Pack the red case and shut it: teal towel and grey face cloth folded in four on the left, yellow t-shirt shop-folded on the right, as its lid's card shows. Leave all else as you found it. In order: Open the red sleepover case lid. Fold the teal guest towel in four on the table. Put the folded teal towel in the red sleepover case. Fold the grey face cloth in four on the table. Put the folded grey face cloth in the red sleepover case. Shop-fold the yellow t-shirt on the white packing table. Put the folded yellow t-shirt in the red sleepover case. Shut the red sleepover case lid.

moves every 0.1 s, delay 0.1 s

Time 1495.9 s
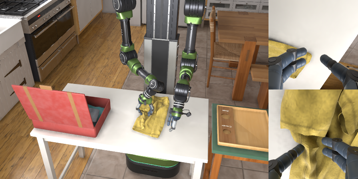C534 R515803628500600500600500497035t500473645i512525647m488525647e487733700 L550783570477597505494504400026t500522645i512479647m488479647e586733669

R504497500
hold
hold
hold
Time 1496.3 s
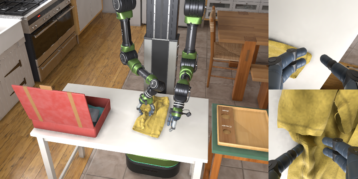C534 R516803628500600500600500497036t500473645i512526647m488526647e488733699 L550783570477597505494504400026t500522645i512479647m488479647e586733669

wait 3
R502499501
R504499500
R508498499
R511498498
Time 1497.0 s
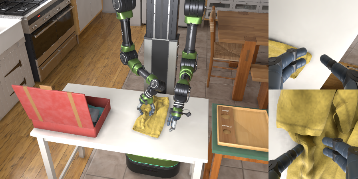C534 R516802628500600500600500497036t500473645i512526647m488526647e488733699 L550783570477597505494504400026t500522645i512479647m488479647e586733669

R515498496
R518498495
R519496496500498499500
R517492497500496499500
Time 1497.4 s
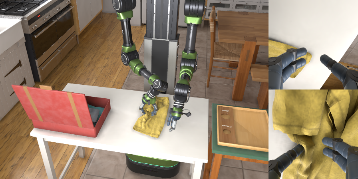C534 R521802626500600500600500497036t500473645i512526647m488526647e490733696 L550783570477597505494504400026t500522645i512479647m488479647e586733669

R512486498499495498500
R507481499499494497500
R503478500499493497500
R501477502499491498500
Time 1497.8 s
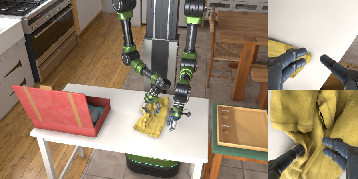C534 R525798625502600500600498502036t500473645i512526647m488526647e491733695 L550783570477597505494504400026t500522645i512479647m488479647e586733669

R498478503499488498500
R495479506499484499500
R492481509499481499500
R490482512499479500500
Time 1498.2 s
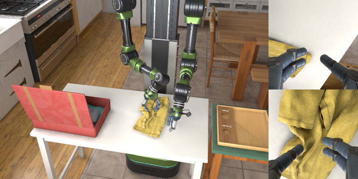C534 R524792626504600499599496515036t500473645i512526647m488526647e489733698 L550783570477597505494504400026t500522645i512479647m488479647e586733669

R489484514499478500500
R488486514498478500500
R488488514499478500500
R488489515499478500500
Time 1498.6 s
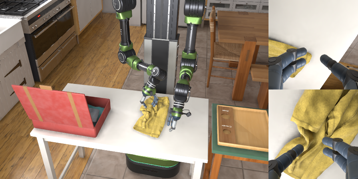C534 R521786630504600499592496540036t500473645i512526647m488526647e483734707 L550783570477597505494504400026t500522645i512479647m488479647e586733669

R489490515499478500500
R490490515498478500500
R492491514498478500500
R493492514498478499500
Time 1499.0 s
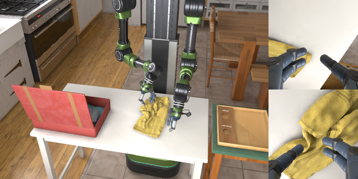C534 R518783634505600499580497560036t500473645i512526647m488526647e477733714 L550783570477597505494504400026t500522645i512479647m488479647e586733668

R494494514499478499500
R495494515499478499500
R496495515498478500500
R497495515498478500500
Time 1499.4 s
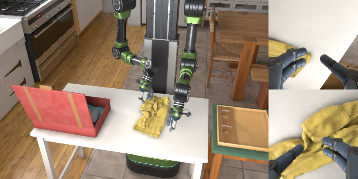C534 R516782638506600499564497577036t500473645i512526647m488526647e472732721 L550783570477597505494504400026t500522645i512479647m488479647e586733668

R497496515498478500500
R498496514498479499500
R499497513499481499500
R499498512499483499500
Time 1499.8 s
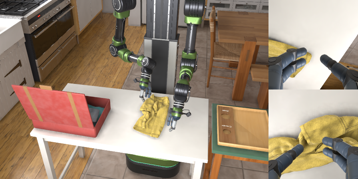C534 R515781642506600499547498588036t500473645i512526647m488526647e468731726 L550783570477597505494504400026t500522645i512479647m488479647e586733668

R500499510499486500500
R500499508499490500500
R501499505499494500500
hold
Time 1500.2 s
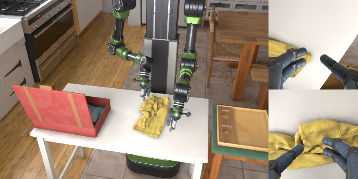C534 R515780645506600499534499594036t500473645i512526647m488526647e465729730 L550783570477597505494504400026t500522645i512479647m488479647e586733668

hold
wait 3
R500501498500499500500t500505500i500495500m500495500 L500499503
R500502494500498500500 L501498505
R501504488500497500500t500505500i500495500m500495500 L501497509500501499500
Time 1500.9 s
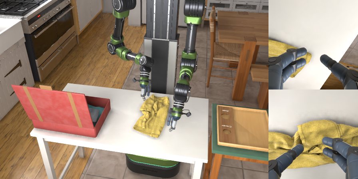C534 R515780645507600498533499595034t500474645i512525647m488525647e464729730 L550783570477597505494504400026t500522645i512479647m488479647e586733668

R502506483500496500500i500498499 L502496512500502498500
R502509478500495500500t500512496i500491497m500491497 L502496517
R502512474499495501500t500504499i500496499m500497499 L502495521499503497500
R502514472499495501500t500511496i500491498m500491497 L503495526499503497500
